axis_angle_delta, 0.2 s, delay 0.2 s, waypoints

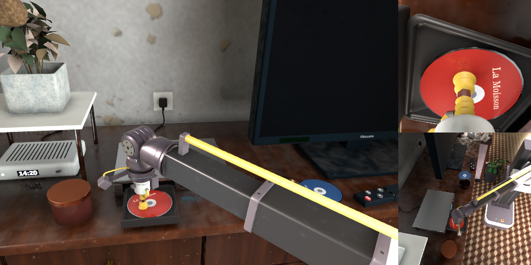R 683 -556 20, 0 0 -100, 58 -82 0, 40. Camera 614 97 550, -10 -90 -43, -100 9 3

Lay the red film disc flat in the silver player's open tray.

position: 0.0 0.0 1.0; rotation: -0.70 -0.72 0.00 4.6
